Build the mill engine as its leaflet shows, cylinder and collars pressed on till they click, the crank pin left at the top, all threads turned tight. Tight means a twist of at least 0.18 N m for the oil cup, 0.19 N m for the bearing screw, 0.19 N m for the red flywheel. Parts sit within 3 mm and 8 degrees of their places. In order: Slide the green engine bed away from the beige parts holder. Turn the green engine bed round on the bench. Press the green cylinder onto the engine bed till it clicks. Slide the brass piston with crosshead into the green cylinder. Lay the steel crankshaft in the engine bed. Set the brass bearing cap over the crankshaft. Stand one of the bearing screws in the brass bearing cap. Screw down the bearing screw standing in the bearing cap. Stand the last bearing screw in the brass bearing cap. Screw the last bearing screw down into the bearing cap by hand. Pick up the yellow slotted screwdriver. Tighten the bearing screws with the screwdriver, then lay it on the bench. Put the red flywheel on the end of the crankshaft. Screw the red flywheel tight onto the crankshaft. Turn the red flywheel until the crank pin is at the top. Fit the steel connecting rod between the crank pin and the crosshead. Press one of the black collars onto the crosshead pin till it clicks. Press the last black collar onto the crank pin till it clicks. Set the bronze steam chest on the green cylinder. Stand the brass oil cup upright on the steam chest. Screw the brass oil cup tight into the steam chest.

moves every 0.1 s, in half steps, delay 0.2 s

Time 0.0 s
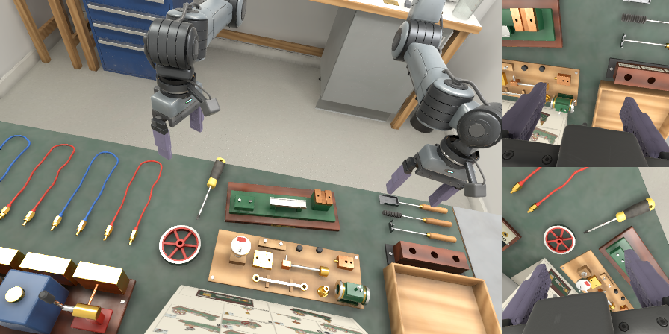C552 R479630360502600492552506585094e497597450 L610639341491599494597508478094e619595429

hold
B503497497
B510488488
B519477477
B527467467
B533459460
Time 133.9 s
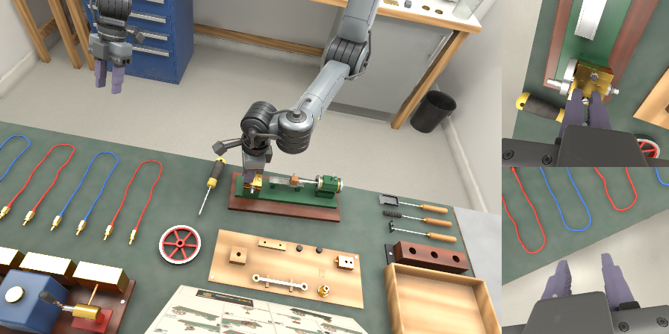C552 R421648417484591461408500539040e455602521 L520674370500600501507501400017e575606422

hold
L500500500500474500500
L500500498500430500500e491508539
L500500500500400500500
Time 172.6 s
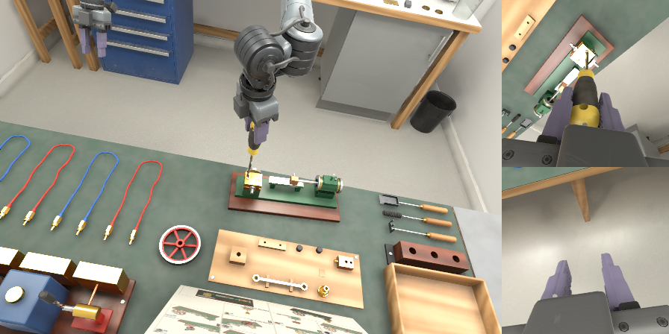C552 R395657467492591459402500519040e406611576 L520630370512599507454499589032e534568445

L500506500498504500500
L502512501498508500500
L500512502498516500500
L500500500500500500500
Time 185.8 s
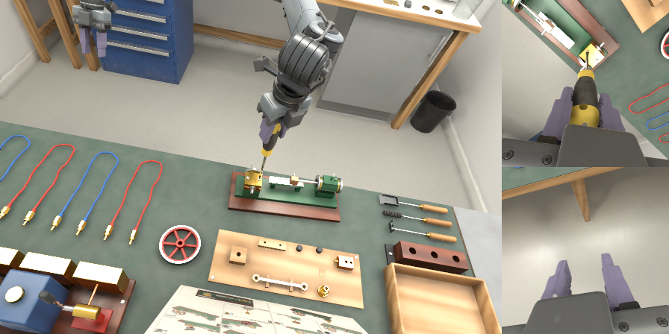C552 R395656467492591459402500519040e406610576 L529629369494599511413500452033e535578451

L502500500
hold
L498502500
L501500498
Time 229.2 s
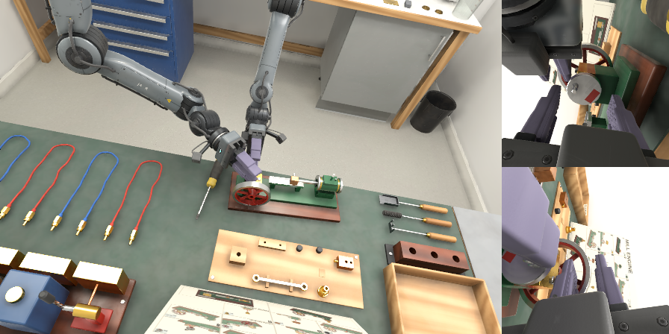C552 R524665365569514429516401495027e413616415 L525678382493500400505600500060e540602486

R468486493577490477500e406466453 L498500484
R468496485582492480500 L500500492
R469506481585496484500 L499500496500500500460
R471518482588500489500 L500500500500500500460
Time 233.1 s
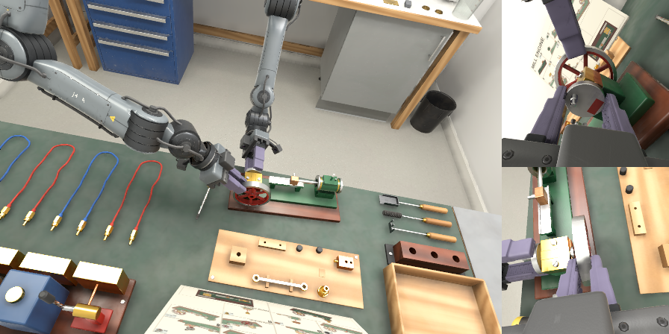C552 R518669360566575496494500400016e398604386 L525677376494500400470595502047e537604484

R561522497503502528511
R535524500500502518500
hold
hold
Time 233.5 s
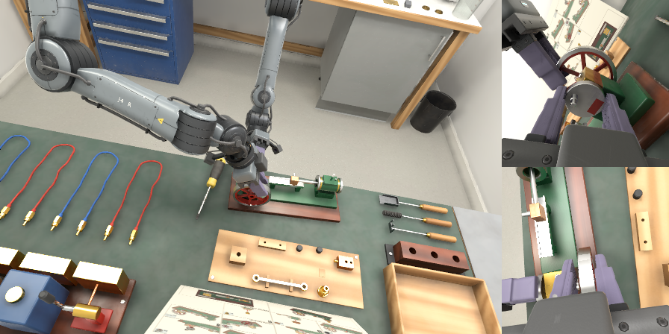C552 R531670359548587498494500400027e421602378 L525677376493500400470595502047e538604484

hold
hold
R496496499500500498500
R467484502500500482500
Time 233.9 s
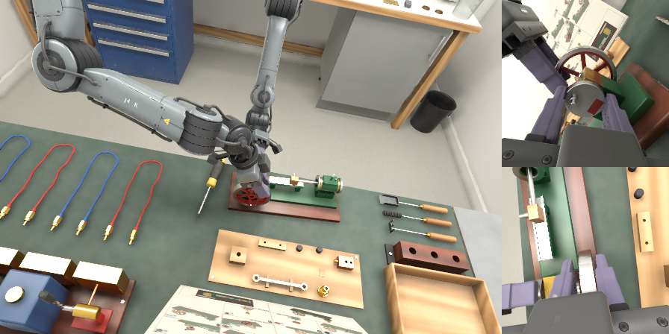C552 R532670359547588497493500400027e424602378 L525677376493500400470595502047e538604484

R437476505498500466500
R417500508498500457500
R426528508496500451486
R450560504496500451500
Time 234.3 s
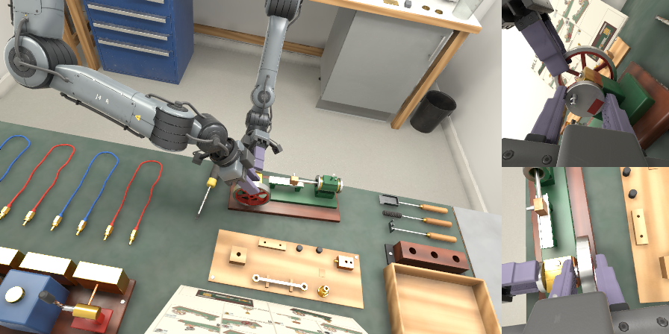C552 R523667359562579496493500400027e410603381 L525677376493500400470595502047e538604484

R476572502495500456500e482516544
R494548499495500472500e503510522
R498514500498500492500e501502506
R502476501501500514500e493492489
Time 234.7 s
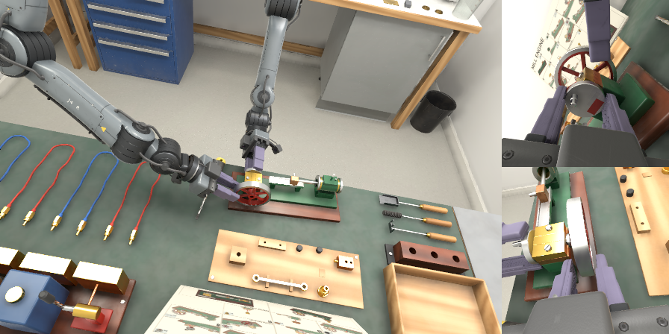C552 R513680360584555495494500400020e395606392 L525677376493500400470595502047e538604484

R506450501503500528500e491486473
R525438500504500532500
R543444498504500534500
R559460496504500532507
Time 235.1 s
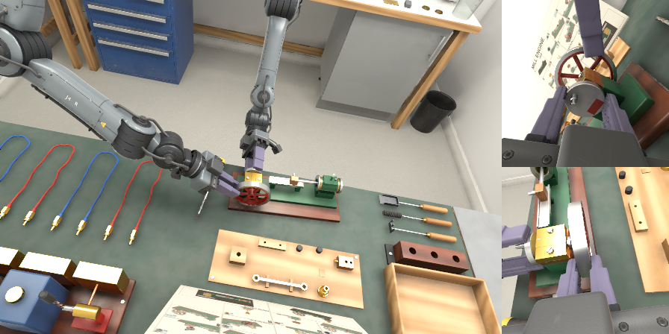C552 R514674360576565495493500400016e394605391 L525677376494500400470595502047e538604484

R567480496504500532505
R569504496504502532507
R561522497501502531511
R535522500500502518500
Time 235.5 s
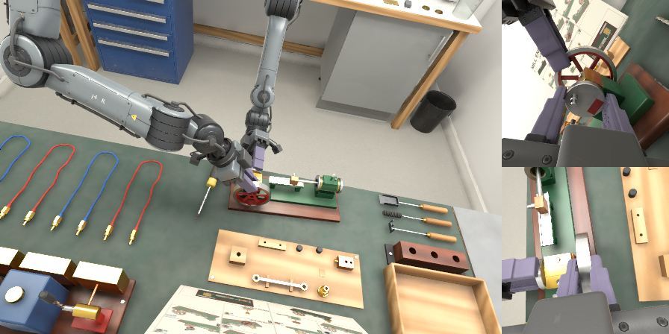C552 R525667359557582497494501400016e409603381 L525677376493500400470595502047e538604484

hold
hold
hold
R502498500
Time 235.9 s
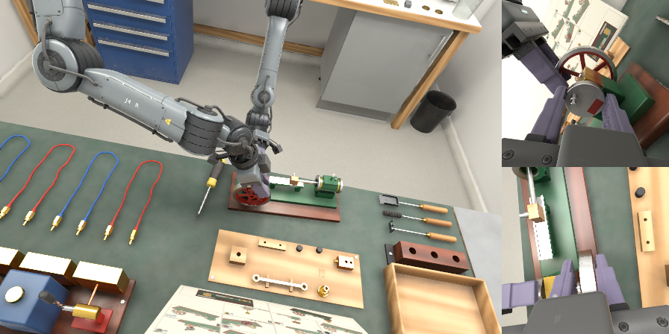C552 R532671359547588497494500400027e425601378 L525677376493500400470595502047e538604484

R496496499500500498500
R467484502498500482500
R435476505497500464500
R417498508497500455500
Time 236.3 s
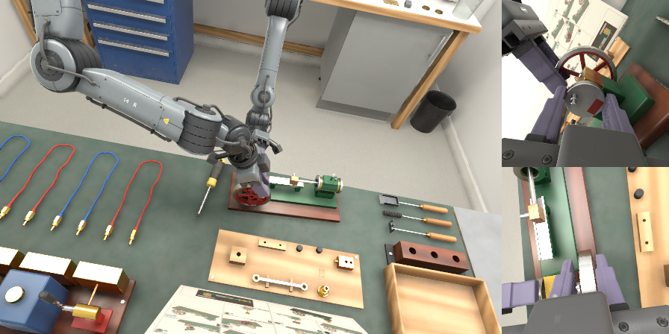C552 R531669359550587497494500400027e424601378 L525677376493500400470595502047e538604484

R425528506497500453486
R451560504496500451500
R476574502495500456500
R492548502495500472500
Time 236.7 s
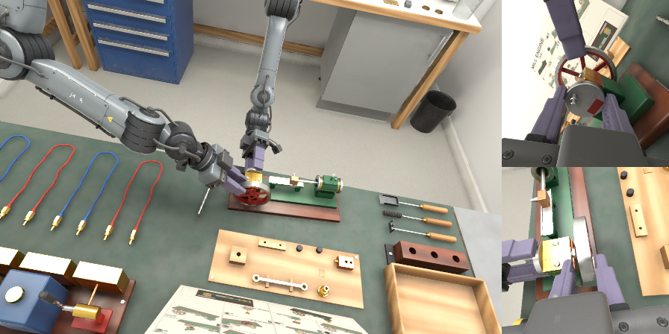C552 R515672360574567496494501400027e397604387 L525677376493500400470595502047e537604484

R498512500498502492500
R502476501501500514500
R508450500503500528500
R524440498502500533496e514482455
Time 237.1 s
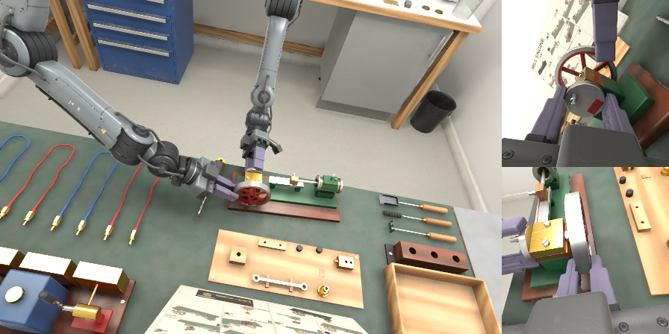C552 R513680360584555494493500400016e395607394 L525677376493500400470595502047e538604484

R543446498504500534500
R561456496504498532500
R567480496504500532500
R569504496501502531500
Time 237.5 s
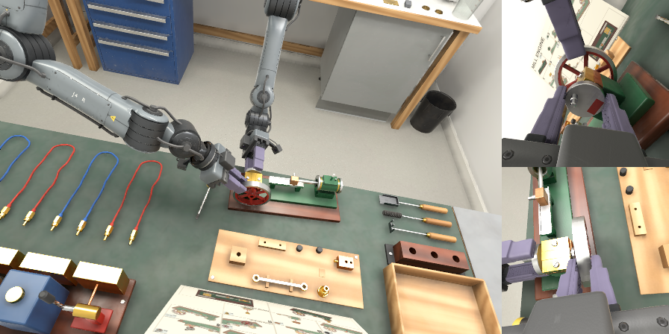C552 R518669360566575496494500400016e398604385 L525677376494500400470595502047e537604484

R561522497503502528511
R534522498502502518500
R508516500500502508500
hold
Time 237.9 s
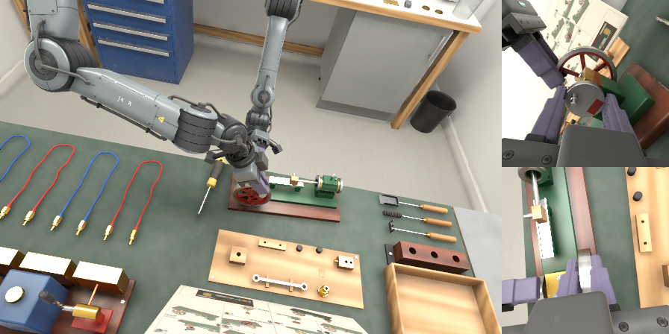C552 R532669359549587498494501400016e421601378 L525677376493500400470595502047e538604484

hold
hold
hold
hold
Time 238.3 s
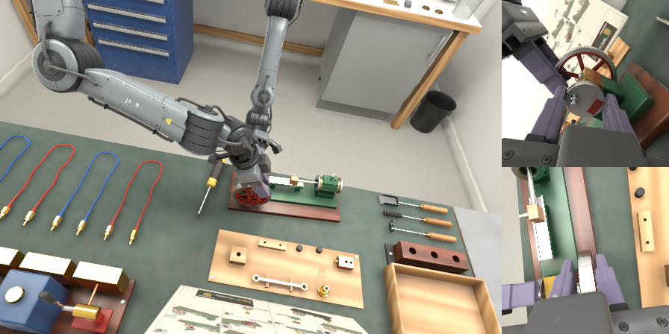C552 R532671359547588497493500400027e425601377 L525677376493500400470595502047e538604484

R494496501499500496500
R467484502500500482500
R435476505498500466500
R419498505497500455500
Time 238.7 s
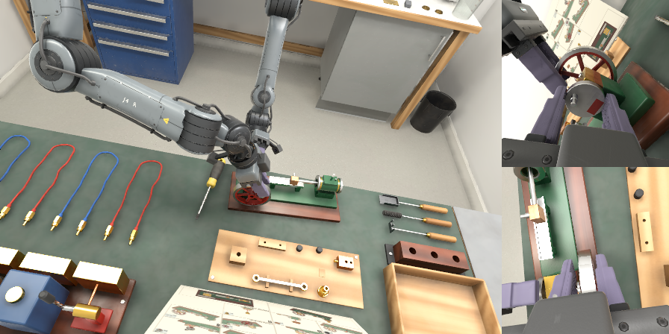C552 R531669359550587497493500400027e423601378 L525677376493500400470595502047e538604484

R425528506496500451486
R451558504494500452500
R478572501495500456500
R492548500497500472500
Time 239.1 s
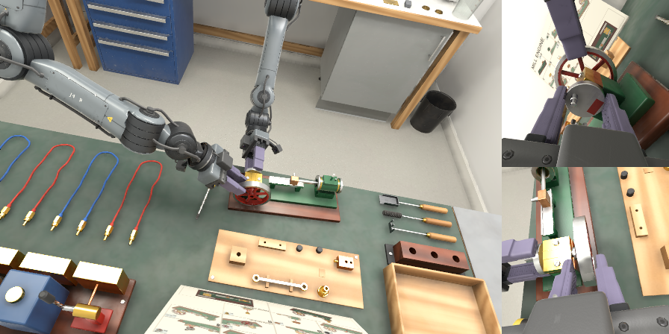C552 R515672360575566496494501400027e397604387 L525677376493500400470595502047e538604484

R497516503499500494500
R500480500500500516500
R506454501501500531496
R522440499502500534500
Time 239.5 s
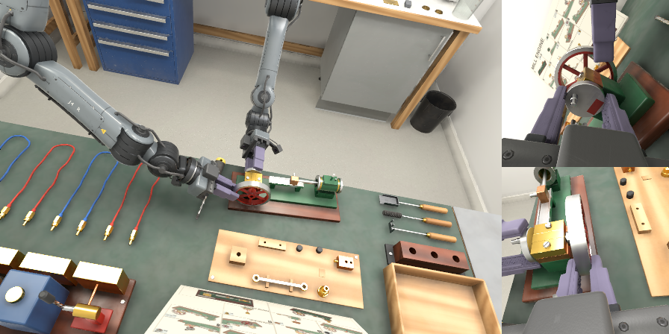C552 R514679360584554495493500400016e395607393 L525677376493500400470595502047e538604484

R541444498504498532500e545484448
R559458496503498530500
R569478496503500530500
R571504495503502530500
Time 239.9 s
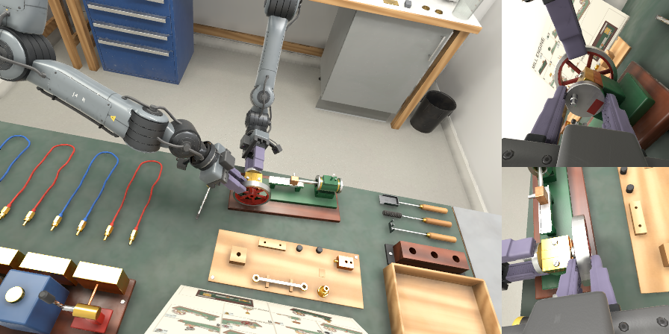C552 R518669360566575496494500400016e398604385 L525677376494500400470595502047e537604484

R563522497503502528500
R534524498500502518500
R510516500
hold
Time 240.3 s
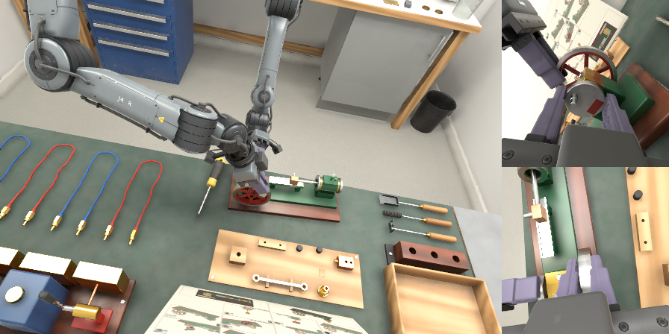C552 R531669359548588498494501400016e421601378 L525677376493500400470595502047e538604484

hold
R500500500500500500500
hold
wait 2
R500500500500500500511
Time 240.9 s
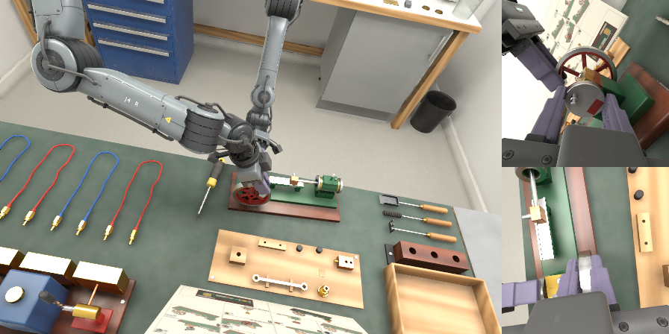C552 R532669359547588498494500400016e425601377 L525677376493500400470595502047e538604484

hold
hold
hold
hold
hold
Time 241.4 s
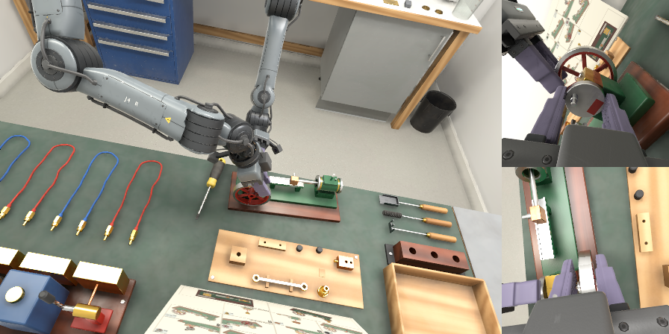C552 R532669359547588498494500400027e425601377 L525677376493500400470595502047e538604484

R488496501498502492500
R458486504498502476500
R428492507497500462500
R419514507497500453500
R432540508496500451486
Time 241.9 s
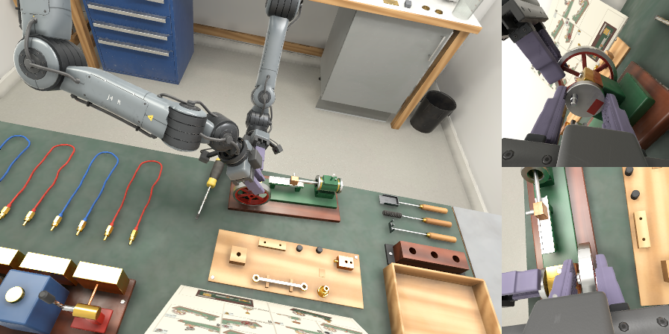C552 R526667360557582496493500400027e416602379 L525677376493500400470595502047e538604484

R460566504494500452500
R484568500496500460500
R494538499497500478500
R500500498500500498500
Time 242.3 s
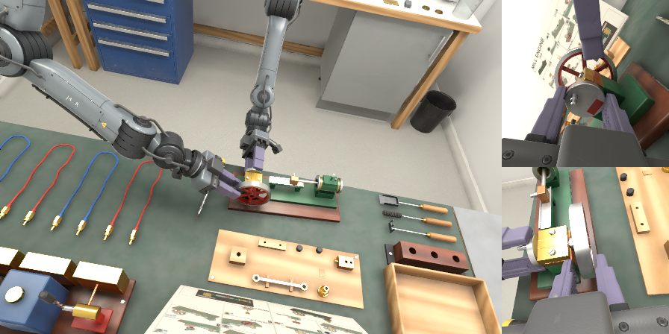C552 R514678361581558495493500400027e394605391 L525677376493500400470595502047e538604484

R502468501502500518500
R513444501502500533500
R529440499502500534500
R547450497504498532506
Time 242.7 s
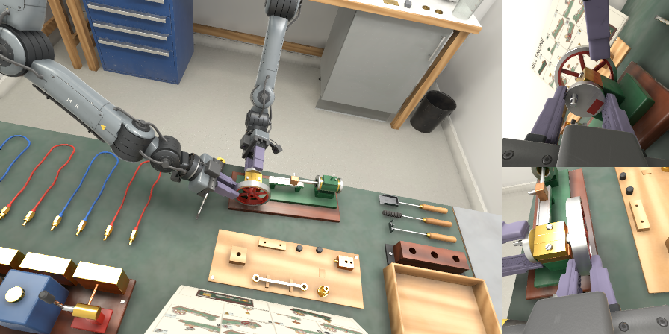C552 R513676360579561495493500400016e394606392 L525677376493500400470595502047e538604484

R561466496504498532500
R569486496504500532500
R567512496502502533500
R551524498500502527511
